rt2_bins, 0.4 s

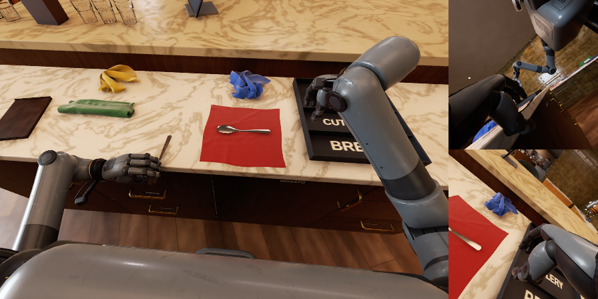R 535 -220 142, -1 0 -100, 100 1 -1, 41, tips 17 18 124, 26 75 124, 6 75 124, -15 75 121. L 344 248 5, 11 -81 -58, -7 57 -82, 48, tips 17 -15 124, 26 -79 125, 6 -79 125, -15 -79 121. Base. Head 5 56. Camera 121 6 510, 56 5 -83, 8 -100 0

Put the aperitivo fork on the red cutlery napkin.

0 128 128 128 128 128 128 148 128 128 128 128 128 128 128 128 128 128 128 128 128 128 129 127 128 128 145 128 124 128 128 131 128 128 131 128 128 131 128 128 128 128 128 128
